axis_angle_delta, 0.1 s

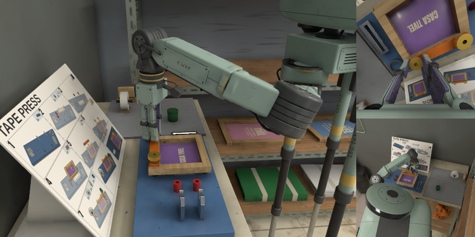R 687 -39 942, 0 0 -100, 67 74 0, 29. Base. Camera 864 662 1311, -31 -86 -42, -94 34 0

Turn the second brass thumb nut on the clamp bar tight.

position: 0.0 0.0 0.0; rotation: 0.02 -0.08 1.00 0.1; gripper: 4.0
base: 0.0 0.0 0.0
